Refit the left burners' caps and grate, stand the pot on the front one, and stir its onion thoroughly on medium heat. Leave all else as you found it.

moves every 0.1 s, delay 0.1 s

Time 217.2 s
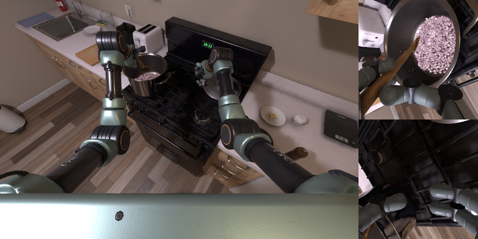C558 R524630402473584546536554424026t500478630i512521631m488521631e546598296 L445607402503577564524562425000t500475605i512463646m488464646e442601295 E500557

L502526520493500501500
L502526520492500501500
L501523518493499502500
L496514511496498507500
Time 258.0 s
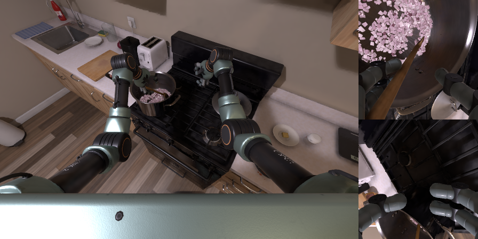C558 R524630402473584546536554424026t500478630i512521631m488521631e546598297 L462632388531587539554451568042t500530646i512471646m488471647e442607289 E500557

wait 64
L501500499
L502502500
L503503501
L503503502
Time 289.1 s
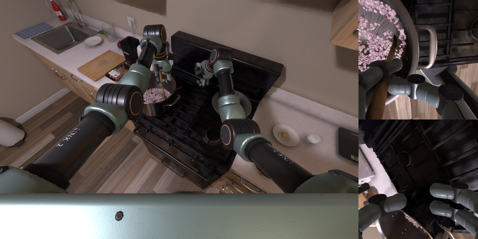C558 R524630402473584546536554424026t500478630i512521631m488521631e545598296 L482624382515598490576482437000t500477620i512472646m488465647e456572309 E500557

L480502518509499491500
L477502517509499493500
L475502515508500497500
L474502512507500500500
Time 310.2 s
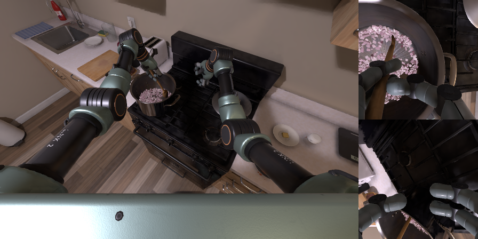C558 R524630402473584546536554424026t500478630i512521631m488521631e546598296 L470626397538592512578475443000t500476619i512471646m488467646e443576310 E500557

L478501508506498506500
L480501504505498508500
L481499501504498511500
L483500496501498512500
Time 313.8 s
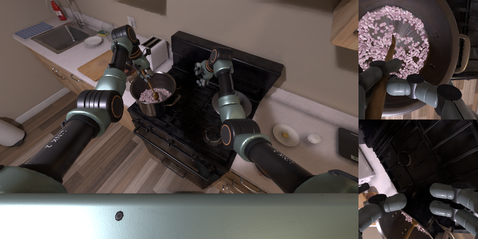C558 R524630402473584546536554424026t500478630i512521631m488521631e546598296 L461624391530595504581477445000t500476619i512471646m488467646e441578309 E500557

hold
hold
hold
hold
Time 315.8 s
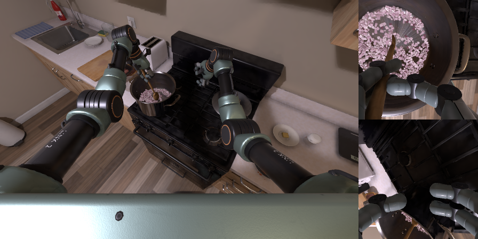C558 R524630402473584546536554424026t500478630i512521631m488521631e546598296 L461624391530595504581477445000t500476619i512471646m488467646e441578309 E500557

hold
hold
hold
hold
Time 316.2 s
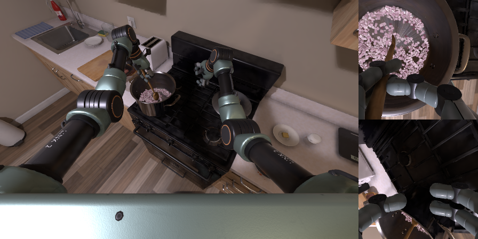C558 R524630402473584546536554424026t500478630i512521631m488521631e546598296 L461624391530595504581477445000t500476619i512471646m488467646e441578309 E500557

hold
hold
hold
hold
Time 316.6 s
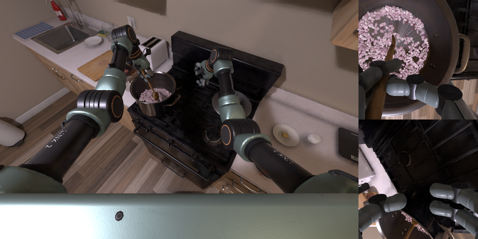C558 R524630402473584546536554424026t500478630i512521631m488521631e546598296 L461624391530595504581477445000t500476618i512471646m488467646e441578309 E500557

hold
hold
hold
hold
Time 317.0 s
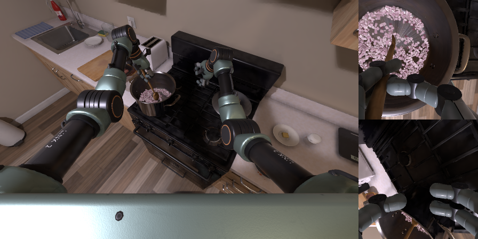C558 R524630402473584546536554424026t500478630i512521631m488521631e546598296 L461624391530595504581477445000t500476619i512471646m488467646e441578309 E500557

hold
hold
hold
hold
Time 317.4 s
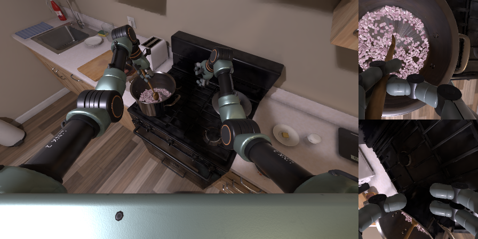C558 R524630402473584546536554424026t500478630i512521631m488521631e546598296 L461624391530595504581477445000t500476619i512471646m488467646e441578309 E500557

hold
L490500503503499502500
L480501507505499504500
L475501506504499506500
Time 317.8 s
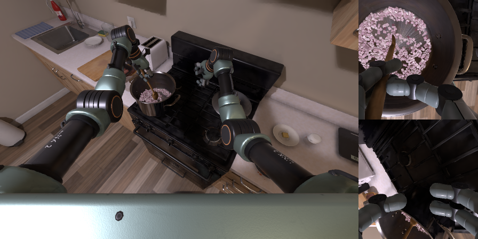C558 R524630402473584546536554424026t500478630i512521631m488521631e545598296 L457625393527596508582481446000t500476618i512471646m488467646e439578309 E500557

L477500501502499508500
L487500494500499513500
L502502486497499518500
L522503480494498521500
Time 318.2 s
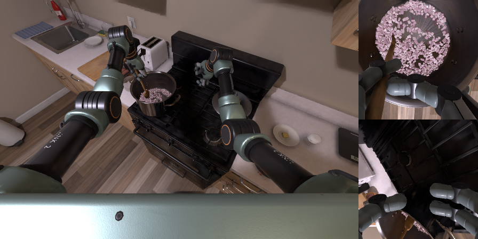C558 R524630402473584546536553424026t500478630i512521631m488521631e546598296 L451625393515599509584492446000t500476619i512471646m488467646e440578309 E500557

L536505477493498520500
L541503478492499514500
L537500482492499506500
L529495488495499498500
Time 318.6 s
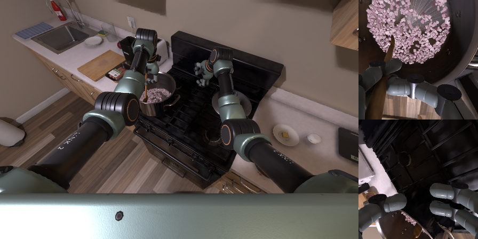C558 R524630402473584546536554424026t500478630i512521631m488521631e545598296 L463627386491600499585507448000t500476619i512471646m488467646e453578307 E500557

L522493493497500492500
L508491501500501486500
L493490508502500482500
L476494514505500479500
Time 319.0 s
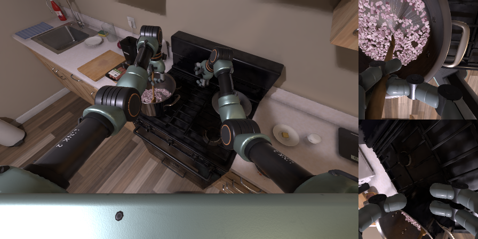C558 R524630402473584546536554424026t500478630i512521631m488521631e545598296 L471625385504600496585494448000t500476618i512471646m488467646e455574309 E500557

L464496517506501479500
L459499516507501485500
L460499514507500491500
L468500507505499499500
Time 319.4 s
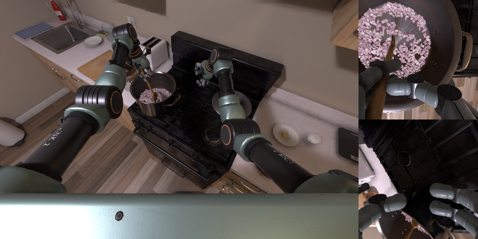C558 R524630402473584546536554424026t500478630i512521631m488521631e546598296 L456624393529596504581478446000t500476619i512471646m488467646e439574310 E500557

L478499500503499506500
L490500492500499513500
L500501485497499517500
L512502480494499519500
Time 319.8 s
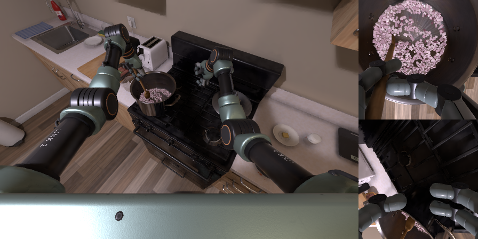C558 R524630402473584546536554424026t500478630i512521631m488521631e546598296 L450624393519598506583487446000t500476619i512471646m488467646e438576310 E500557

L520502477492499518500
L527502476491499514500
L530502475490499511500
L531501478491499507500
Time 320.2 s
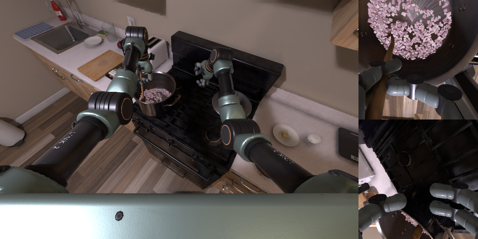C558 R524630402473584546536554424026t500478630i512521631m488521631e545598296 L458626384497600495585500448000t500476618i512471646m488467646e448578308 E500557

L531499481492499503500
L530497485493499498500
L527495490495499494500
L521493495498499490500
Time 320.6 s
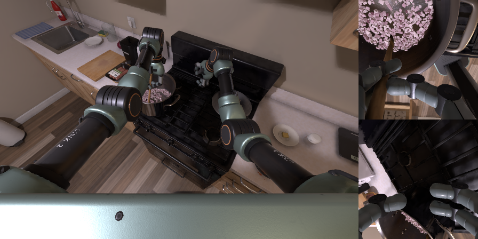C558 R524630402473584546536554424026t500478630i512521631m488521631e545598296 L471626378495599484586496449000t500476619i512471646m488467646e457572309 E500557

L515492501501500487500
L503492507503500484500
L492493513505500481500
L477496517507499480500
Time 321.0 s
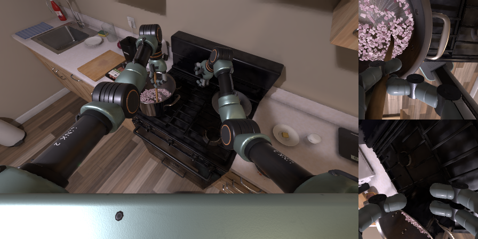C558 R524630402473584546536554424026t500478630i512521631m488521631e545598296 L475623380512598486584482449000t500476618i512471646m488467646e455571310 E500557

L468499518509499481500
L462501517509499486500
L463501514507500492500
L469499507505500499500
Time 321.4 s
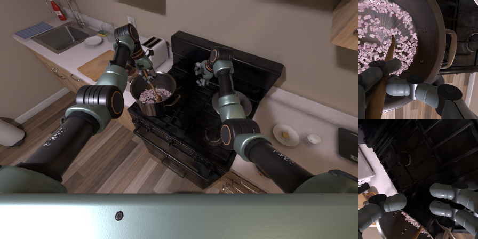C558 R524630402473584546536554424026t500478630i512521631m488521631e546598296 L462623390535594497579469447000t500476618i512471646m488467646e440573311 E500557

L480498500503499506500
L497499491500499513500
L512499484498499518500
L527501479495500520500
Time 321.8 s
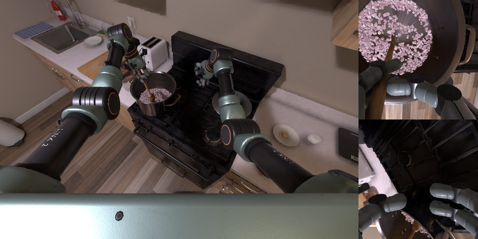C558 R524630402473584546536554424026t500478630i512521631m488521631e546598296 L457623389525597499582478447000t500476618i512471646m488467646e439575310 E500557

L535502477493500519500
L538501478492500514500
L536500480492499508500
L532498484493500501500
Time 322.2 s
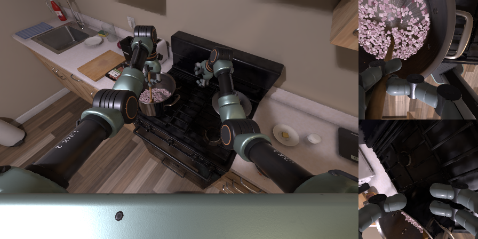C558 R524630402473584546536554424026t500478630i512521631m488521631e545598296 L469625381502599490585493449000t500476618i512471646m488467646e452576308 E500557

L528496490496500495500
L521495496499500490500
L514494501501499487500
L504495507503499484500
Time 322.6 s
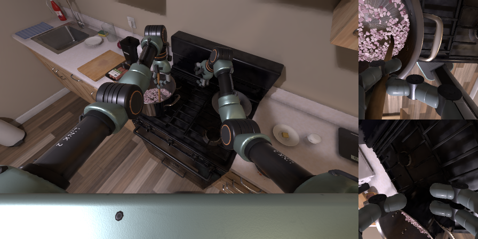C558 R524630402473584546536554424026t500478630i512521631m488521631e545598296 L481624378510598485585484449000t500476618i512471646m488467646e458571309 E500557

L496497512506500483500
L486500515508500483500
L479502518509499485500
L473503520509499487500
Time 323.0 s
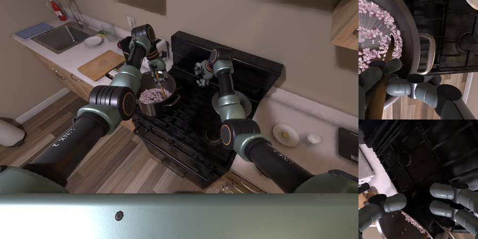C558 R524630402473584546536554424026t500478630i512521631m488521631e545598296 L479623385532595493579469448000t500476618i512471646m488467646e451574309 E500557

L470503519509499490500
L468502516508499495500
L469502512507499499500
L472500506505499504500
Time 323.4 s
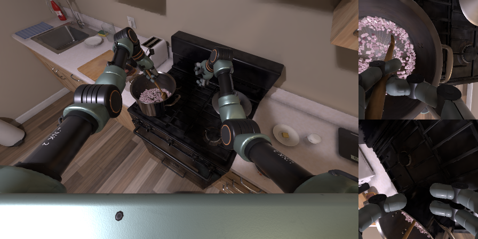C558 R524630402473584546536554424026t500478630i512521631m488521631e546598296 L467625393543590504576466445000t500476618i512471646m488467646e441574310 E500557

L478498499503499508500
L490496491501499513500
L504496485498499517500
L515496480495499517500
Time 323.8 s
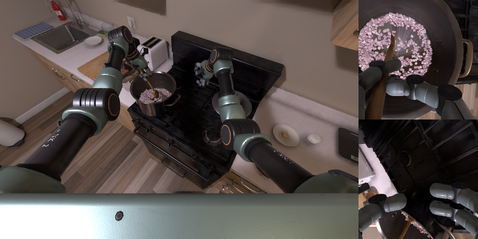C558 R524630402473584546536553424026t500478630i512521631m488521631e546598296 L460625394531595507580478445000t500476618i512471646m488467646e439576309 E500557

L519496480494499513500
L514497486495499507500
hold
L499499497499500501500
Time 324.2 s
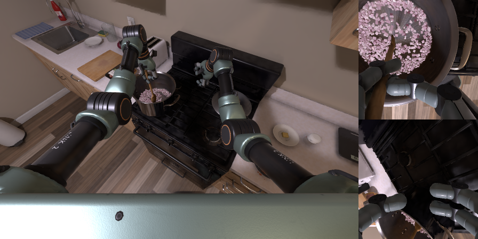C558 R524630402473584546536554424026t500478630i512521631m488521631e545598296 L465624388516599501584487447000t500476618i512471646m488468646e447579308 E500557

hold
hold
R503494499500500502500 L498495497502502497500
R507487501501499504500 L494491496505504493500
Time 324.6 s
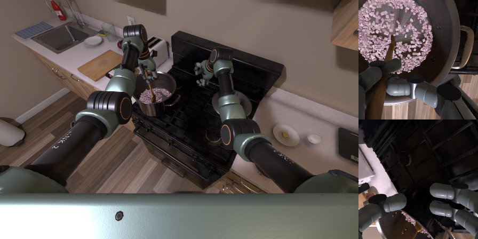C558 R524630402473584546536554424026t500478630i512521631m488521631e546598296 L465624388516599501584487447000t500476618i512471646m488468646e448578308 E500557

R513476505502498509500 L487486493509508488500
R515468508502498513500 L482481490512512484500
R515464513503498515500 L478478487516516482500
R510466516504499515500 L477477485518518484500
